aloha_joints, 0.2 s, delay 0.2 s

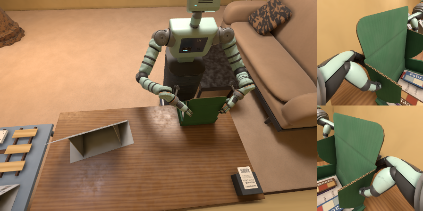R joints 44 37 -20 96 91 -73 35, 559 -102 966, -9 52 -85, 87 46 20, 45, tips 10 10 104, 18 68 105, 3 67 105. L joints 41 34 -13 98 88 -79 37, 556 116 965, -7 -52 -85, -89 42 -19, 46, tips 10 -9 104, 18 -68 105, 3 -67 105. Torso joints 240. Base. Camera 1016 -348 1769, -54 7 -84, 10 100 2
[0.720, 0.593, -0.234, 1.717, 1.539, -1.385, 0.652, 0.57, 0.010, -0.009, 0.104, 0.018, -0.068, 0.105, 0.003, -0.067, 0.105, 0.775, 0.651, -0.340, 1.678, 1.586, -1.280, 0.609, 0.56, 0.010, 0.010, 0.104, 0.018, 0.068, 0.105, 0.003, 0.067, 0.105, 0.240, 0.000, 0.000, 0.000]

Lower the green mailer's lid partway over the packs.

[0.557, 0.575, -0.205, 1.881, 1.461, -1.325, 0.633, 0.53, 0.015, -0.013, 0.105, 0.018, -0.067, 0.105, 0.003, -0.067, 0.105, 0.618, 0.660, -0.323, 1.849, 1.486, -1.201, 0.616, 0.53, 0.015, 0.012, 0.105, 0.018, 0.068, 0.105, 0.003, 0.067, 0.105, 0.240, 0.000, 0.000, 0.000]
